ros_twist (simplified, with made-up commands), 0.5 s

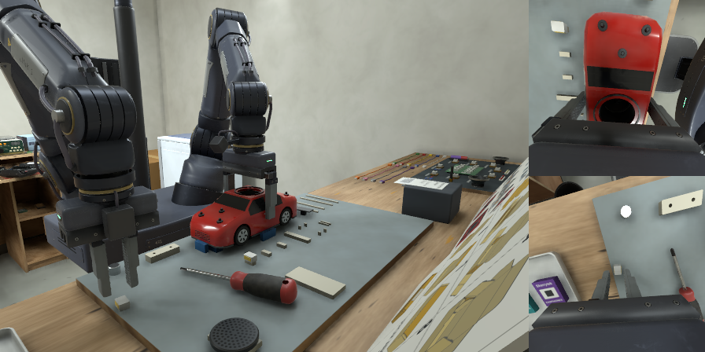R 458 -310 54, 0 0 -100, 15 99 0, 25. L 405 6 67, 0 0 -100, -100 1 0, 105. Base. Camera 881 -495 298, -64 74 -23, 76 65 -1

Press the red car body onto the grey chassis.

right_twist: {linear: {x: 0.000, y: 0.000, z: 0.000}, angular: {x: 0.00, y: 0.00, z: 0.00}}
right_gripper: {position: 0.025}
left_twist: {linear: {x: 0.000, y: 0.002, z: -0.007}, angular: {x: 0.00, y: 0.00, z: 0.00}}
left_gripper: {position: 0.095}
cmd_vel: {linear: {x: 0.000, y: 0.000}, angular: {z: 0.000}}
